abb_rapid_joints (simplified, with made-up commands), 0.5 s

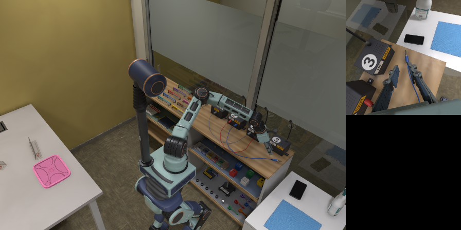R joints -24 67 -77 100 -100 -47 -22, 576 -312 79, 29 -38 -88, -81 -59 -2, 31. Torso joints 258. Base. Camera -691 -746 1351, 53 56 -63, 72 -69 -1
MoveAbsJ [-23.7,66.7,-76.9,99.7,-100.0,-47.4,-22.0], v10, fine, tool0;
g_MoveTo 30.8;
Set_torso [258.1];
Set_base [0.0,0.0,0.0];

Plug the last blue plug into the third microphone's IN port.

MoveAbsJ [-21.1,70.3,-77.4,96.9,-100.0,-48.0,-16.4], v60, fine, tool0;
